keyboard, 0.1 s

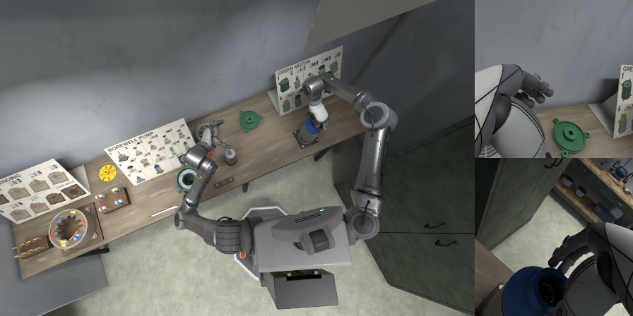R 403 1212 547, 0 100 0, 54 0 -84, 66, tips 12 10 134, 26 92 135, 7 92 135, -11 43 71. L -70 1146 455, 73 64 24, 32 -1 -95, 104, tips 8 15 130, 25 -117 132, 7 -117 133, -12 -118 128. Base. Camera 1436, -1 96 28, 100 1 0

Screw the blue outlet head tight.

R> x1 thumb 0 2 0 index 0 -2 0 middle 0 -2 0
